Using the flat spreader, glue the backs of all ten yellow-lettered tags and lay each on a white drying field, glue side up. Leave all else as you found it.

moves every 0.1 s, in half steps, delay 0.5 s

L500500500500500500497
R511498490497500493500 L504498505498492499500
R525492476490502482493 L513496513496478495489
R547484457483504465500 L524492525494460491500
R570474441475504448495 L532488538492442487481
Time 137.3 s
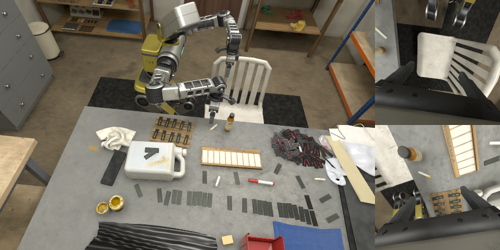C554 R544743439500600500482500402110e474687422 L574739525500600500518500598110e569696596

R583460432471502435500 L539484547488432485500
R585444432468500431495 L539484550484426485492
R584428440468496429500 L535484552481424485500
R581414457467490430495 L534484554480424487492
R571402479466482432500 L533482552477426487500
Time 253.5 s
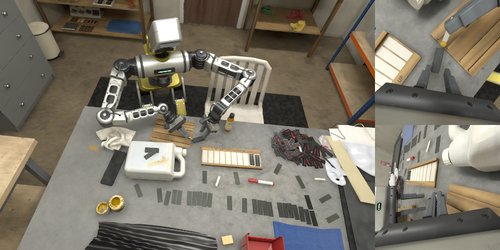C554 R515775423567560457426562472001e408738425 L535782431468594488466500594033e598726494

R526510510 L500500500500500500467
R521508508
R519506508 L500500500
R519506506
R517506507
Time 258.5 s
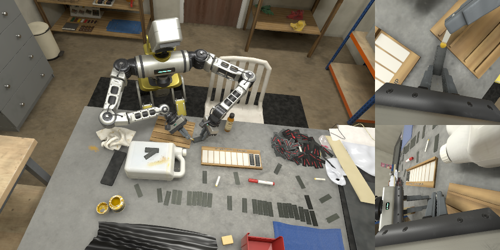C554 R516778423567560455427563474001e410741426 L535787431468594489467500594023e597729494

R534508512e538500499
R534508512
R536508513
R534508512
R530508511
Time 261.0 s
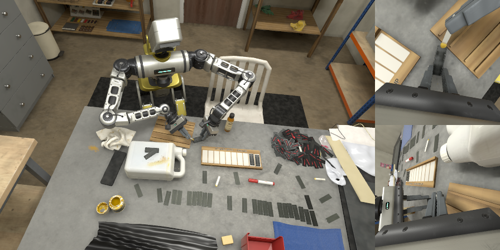C554 R516778423566560455426562474001e411741426 L535787431468594489467499594023e597729494

R536508513
R536508513
R531508513
R530508511
R522508509e523498500
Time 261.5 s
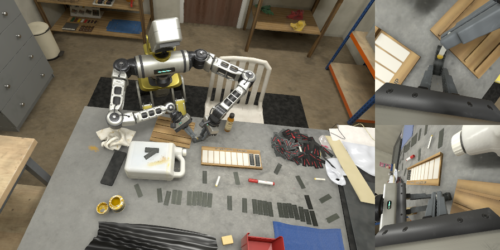C554 R523778426565560454425561474001e419742425 L535787431468594489467500594023e597729494

R503508503
R487508496
R473506492
R464506487
R464506487
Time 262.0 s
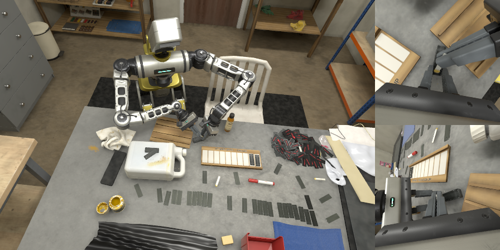C554 R531778428565560454425561474001e428743426 L535787431468594489467500594023e597729494

R464506487
R464506487
R463506485e467488499
R465506485e467486499
R467506486e468492501
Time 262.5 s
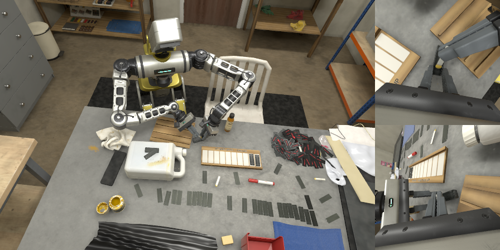C554 R527778427567560455427563474001e424743426 L535787431468594489467500594023e597729494

R470506489e472496502
R476506491e479492500
R485506494e490492499
Re494500500
hold
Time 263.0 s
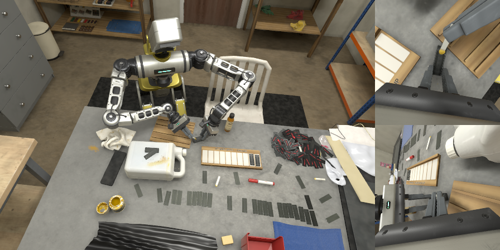C554 R519778424567560456426562474001e415741425 L535787431468594489467500594023e597729494

hold
R490484493
R483456489500502506500 L501498498
R474422476497498510500e481432488 L502484499
R465402463496496513500e470408489 L507470496500496500500
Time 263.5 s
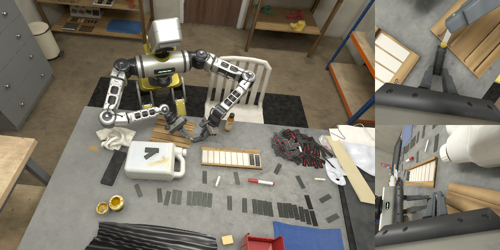C554 R516778423567560456427563474001e410741426 L535787431468594489467500594023e597729494

R459388456495496515500e468398497 L525472487500486500500
R455388453495496515500e463408506 L549486475500472500500e503496509
R451404446494496515500e456426514 L578494461501458498500e509488519
R443426439495496515500 L598498452502446499500
R432454426495498515500 L610500447502438499500
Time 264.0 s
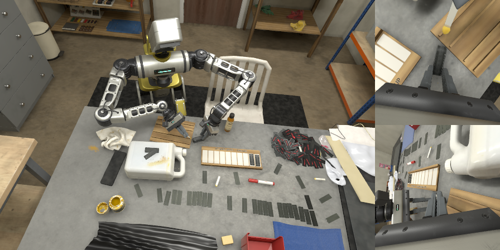C554 R512769420564562455424559473001e407733424 L536786431468594489467499594023e597728494

R423480417495498515500 L615502444501434496500
R413496407495496515500 L617500443501434496500
R407500399493496517500 L616500445501434496500
R405502397493496517500e462498522 L611500449501438496500
R405502399495496517500 L602500453501444498500
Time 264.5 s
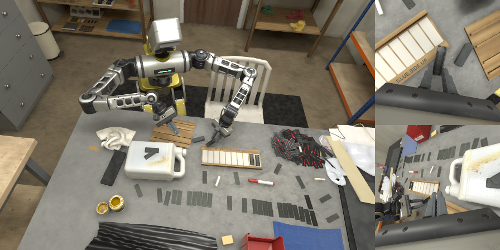C554 R497741404556569454417545467001e396711426 L555782422474594480435498576023e599726498

R405500399495496517500 L580500463501456498500
R405502399493496517500 L553502476501472498500
R405502399493496517500 L524500488499486498500
R406508401493496517500 L507500496
R413524405493496517500
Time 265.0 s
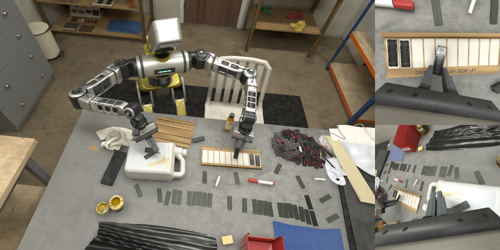C554 R473740378547574452413531462001e383711433 L586782407491595471403499525023e598725496

R420542412493496517500e523506486
R429564423493496517500
R438576434493498517500
R454570451496498513500
R470548468497498510500
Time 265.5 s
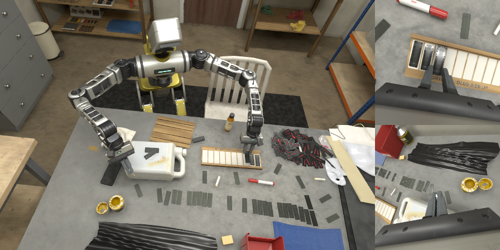C554 R449740353538578450411517458001e382712433 L596782403498595470400500507023e596725492

R486524483
hold
hold
hold
R500514500 L500514500
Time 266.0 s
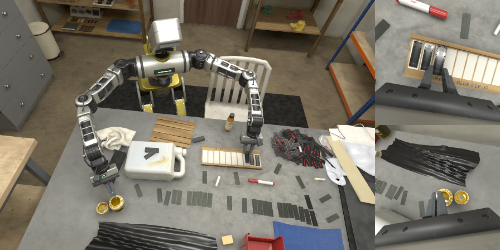C554 R430758332528581448411502454001e389718429 L596782403498595470400500507023e596726492

R502530501 L500528500
R502548499 L500530500
R502556499 L500524500
R500550500498500501500 L500514500
R500538500 L500504500500500500510
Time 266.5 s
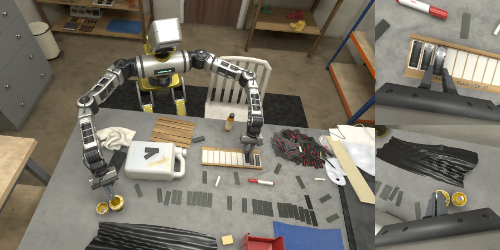C554 R429760331527580447411500454001e390719428 L596783403498595470400500507023e596726491

R500520500500500500500 L500500500500500500507
L500500500
hold
hold
hold
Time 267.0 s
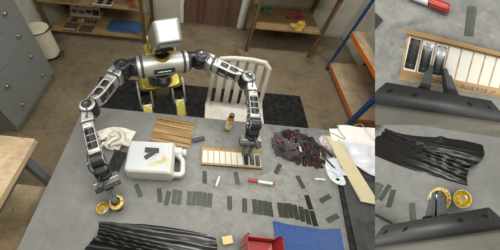C554 R430771331527580447411500454001e391724428 L596789403498595470400500507023e596728491

R500498500 L500496500
L498482501500502500500
R500498500 L491470503500506500500
R500498500 L471474512500516500500e507486512
R500496500 L447486524500528500500e510488522
L420492537499542502500e512492524
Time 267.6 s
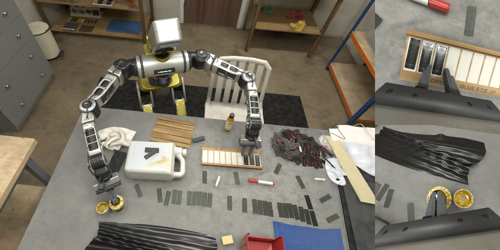C554 R430774331527580447411500454001e391726428 L596789403498595470400500507030e596728491

R500498500 L399494545499554502500
L389494551499562502500
R500498500 L386496554499566504500
R500498500 L384496555499566504500
R500496500 L384494555499566502503
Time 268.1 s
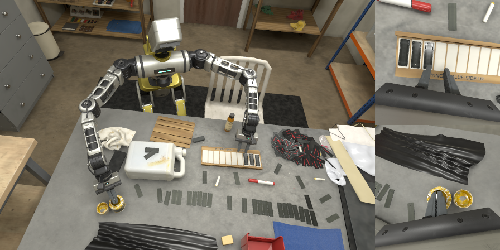C554 R430773331527580447411500454001e391725428 L587783407493595470403500523030e597725494

L388494554499562502500
R500498500 L400496550499556504500
R500498500 L424496538499542504500
L449498525499528502500
R500498500 L473498513500514500500
